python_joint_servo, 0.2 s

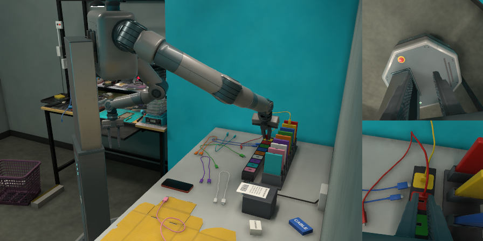R joints 57 35 -82 61 83 -35 -20, 782 -253 901, 42 36 -83, 64 -77 -1, 16. L joints 40 -11 143 112 152 81 124, 85 328 736, -4 -23 -97, 99 -16 0, 40. Torso joints 939. Base. Camera -315 -1580 1605, 38 86 -35, 91 -41 0
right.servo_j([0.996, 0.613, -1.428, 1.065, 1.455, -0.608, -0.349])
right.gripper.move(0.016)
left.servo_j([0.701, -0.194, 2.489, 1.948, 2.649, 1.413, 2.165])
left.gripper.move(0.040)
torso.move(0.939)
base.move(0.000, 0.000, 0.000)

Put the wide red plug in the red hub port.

right.servo_j([0.996, 0.615, -1.430, 1.071, 1.449, -0.608, -0.341])
right.gripper.move(0.000)
base.move(0.000, 0.000, 0.001)
